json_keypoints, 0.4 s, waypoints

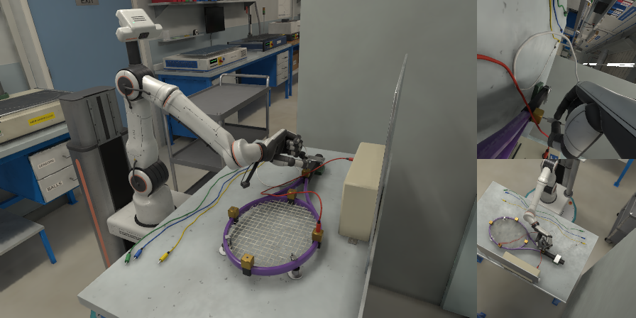R 602 248 108, 87 39 -30, -39 92 6, 0, tips 24 52 155, 26 78 157, 9 63 94, -14 59 84, -30 57 76. Base. Camera 869 -755 619, -43 79 -44, 89 46 -5
{"arm": {"points": [497.6, 202.2, 144.0, 606.1, 239.2, 107.5, 598.4, 257.6, 108.6], "thumb": [24.1, 51.9, 154.9], "index": [26.1, 77.9, 157.4], "middle": [9.4, 62.8, 94.1], "ring": [-14.3, 59.1, 83.6], "little": [-30.5, 57.4, 76.1]}, "base": [0.0, 0.0, 0.000]}

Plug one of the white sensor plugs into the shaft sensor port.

{"arm": {"points": [497.3, 202.2, 135.2, 605.9, 239.2, 98.6, 598.2, 257.6, 99.6], "thumb": [24.5, 55.8, 153.4], "index": [26.3, 74.0, 155.1], "middle": [9.4, 62.9, 94.4], "ring": [-14.6, 60.1, 81.8], "little": [-30.0, 57.9, 75.7]}, "base": [0.5, 0.2, -0.001]}
